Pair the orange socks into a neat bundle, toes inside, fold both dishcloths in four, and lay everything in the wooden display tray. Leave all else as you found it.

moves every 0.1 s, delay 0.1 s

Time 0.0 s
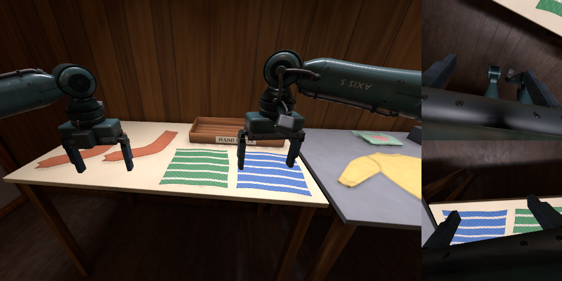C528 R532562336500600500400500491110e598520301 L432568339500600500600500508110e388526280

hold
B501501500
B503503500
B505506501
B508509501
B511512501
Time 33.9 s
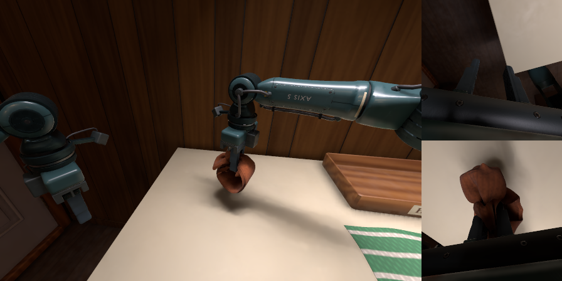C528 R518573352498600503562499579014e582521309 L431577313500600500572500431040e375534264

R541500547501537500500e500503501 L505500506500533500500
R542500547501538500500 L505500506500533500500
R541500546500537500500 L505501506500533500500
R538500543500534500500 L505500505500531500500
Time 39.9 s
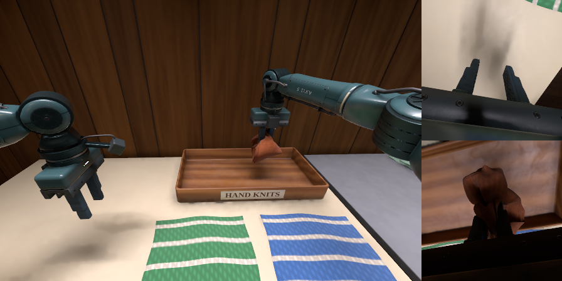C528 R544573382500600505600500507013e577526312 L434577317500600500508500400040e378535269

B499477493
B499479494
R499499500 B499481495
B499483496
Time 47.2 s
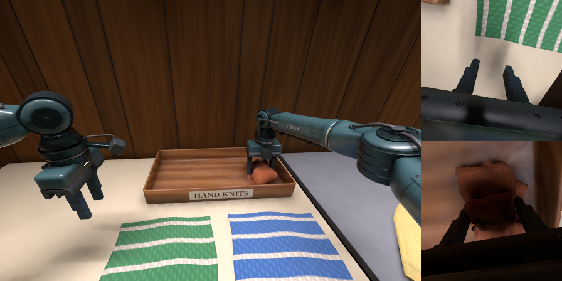C528 R544602382500600500600500508075e577540314 L434577317500600500508500400040e378535269

hold
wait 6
R500487500500500500511
R500474500
R500466500
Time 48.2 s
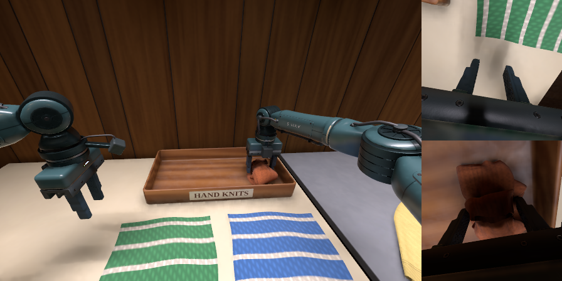C528 R544599382500600500600500508081e577539314 L434577317500600500508500400040e378535269

R500466500
R500465501
R500467500
R500479500
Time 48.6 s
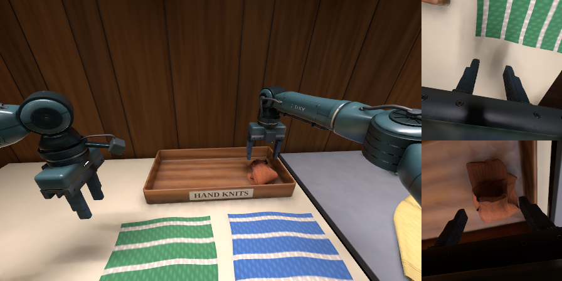C528 R544584382500600500600500507086e576532314 L434577317500600500508500400040e378535269

hold
hold
hold
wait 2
R500504497503500500485
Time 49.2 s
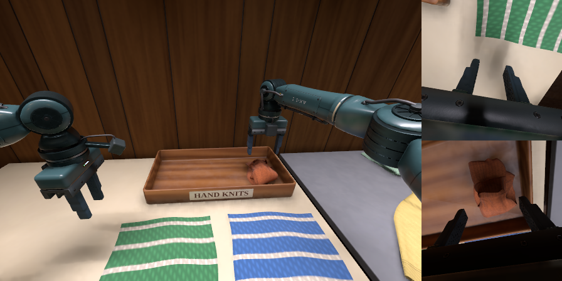C528 R544580382500600500600500508086e575530313 L434577317500600500508500400040e378535269

R500508493506500500470
R501509490507500500500
R501509490506500500468
R500509492506500500500
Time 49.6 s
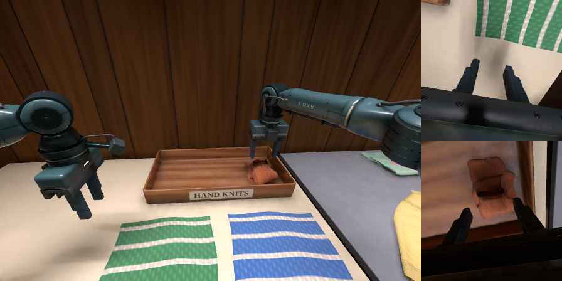C528 R544583379500600507600500508063e583529311 L434577317500600500508500400040e378535269

R500510492506500501476e518497491
R500512493506500501500
R500516495505500500500
R500522502
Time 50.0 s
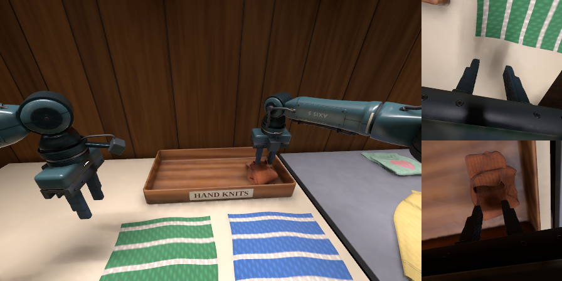C528 R544588376499599516600500508030e591529308 L434577317500600500508500400040e378535269

R500524508
R499519515
R499511519
R499508521
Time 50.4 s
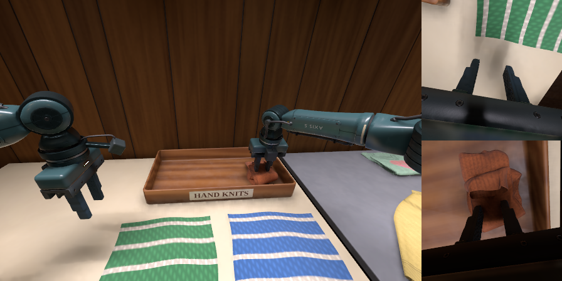C528 R544597379499598518600499508030e589533309 L434577317500600500508500400040e378535269

R500508521
R499509520
R499507517
R500490508
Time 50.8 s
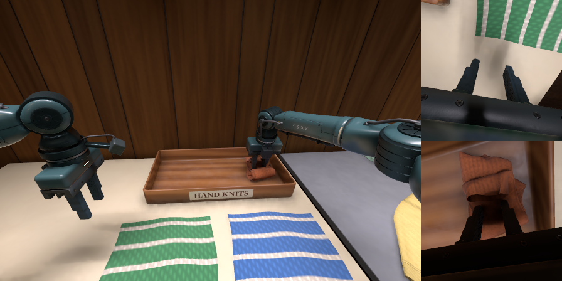C528 R543600388499598518600499508030e581537313 L434577317500600500508500400040e378535269

R501473498500500500504
R501464490496500500500
R501465483491500500506
R500467479488500500500
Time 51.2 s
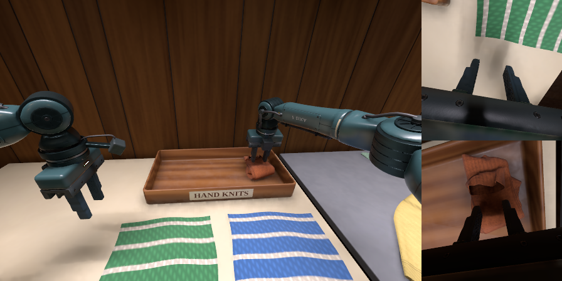C528 R543591388499599515600500508034e580534313 L434577317500600500508500400040e378535269

R501471477488500499500
R500482485493500499500
R500494495497500500500
hold
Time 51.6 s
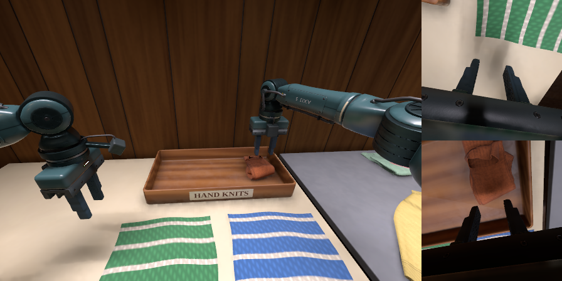C528 R544579379500600501600499508040e579529312 L434577317500600500508500400040e378535269

hold
hold
R486501481500488500500 L506506493
R472502462500475500500 L513511487
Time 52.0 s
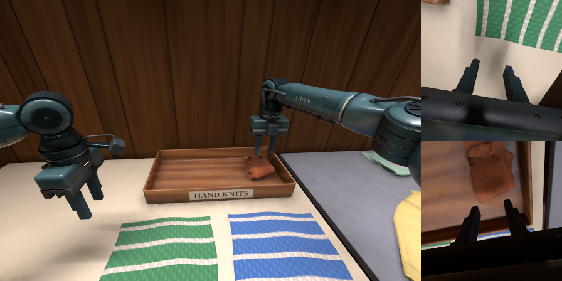C528 R544579379500600500600500508040e578529312 L434577317500600500508500400040e378535269

R467501453501470500500 L516513484500499500500
R467501453500470500500e514492492 L516514485
R468502453500470501500e508493495 L516514485
R467503453500470501500 L516514484500499500500
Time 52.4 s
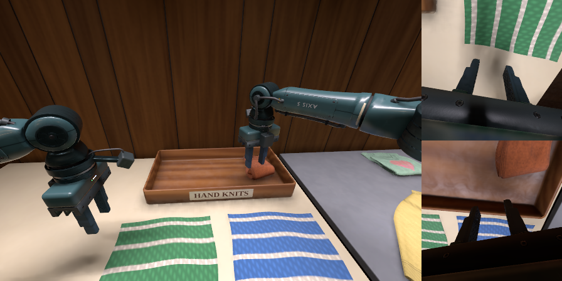C528 R532580361501600500589499546040e586526309 L440582311500600500508500400040e378537270

R467503453500470501500 L516513484
R466504453499469500500 L515514485
R467507454499470500500 L514515487499499499500
R467511454499470500500 L512516488
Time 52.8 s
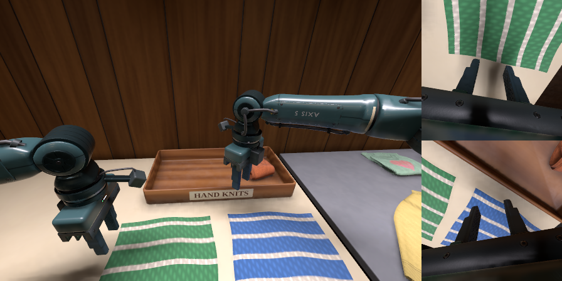C528 R518582340500600501559499580040e586524308 L447588305500600500509500400040e379539273

R468513455500470501500 L509516491
R468514455500470501500 L505514494
R469516455500470500500e475501508 L503513497
R470518458499472500500 L502513498
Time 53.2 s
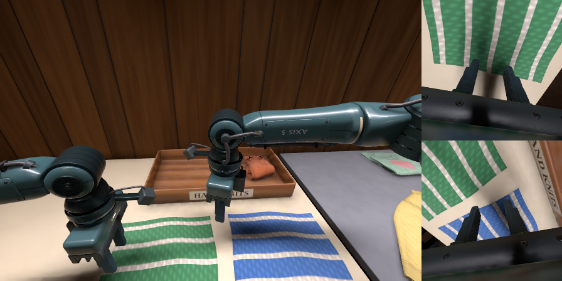C528 R505587320500600501518499598040e579526311 L451595301500600500510500401040e381541275

R478521469499482500500 L501514499
R485525480499492501500 L501514499
R491527487500498501500 L501513499
R494526491 L501512499e501502501
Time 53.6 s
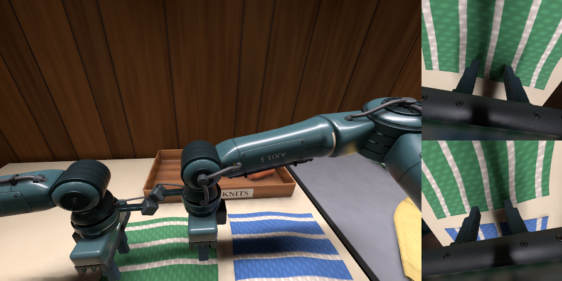C528 R495597306500600500490500599040e569529314 L452601300500600500510500401040e381544275

R496517495 L500508499
hold
R500500500 L500500500
hold
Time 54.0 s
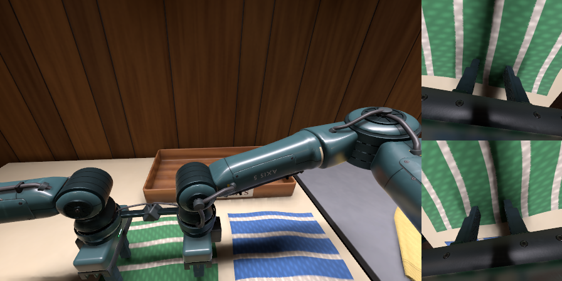C528 R493603304500600500490500599040e566532315 L452604300500600500510500401040e381544276

L500501500
R500505502499499500500 L499505500501499501500
R501509504 L499509501501498501500
R501509503500499500500 L500508501
R500505501 L500505500
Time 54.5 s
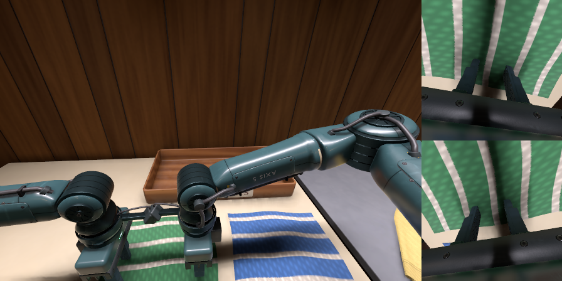C528 R493605305500600499489501599040e567534316 L452606300500600501512501401040e381545276

R500504500 L500504499
R500504500500500500490 L500504500499500500490
R500504501
R500504501499500499490 L500504501500500500490
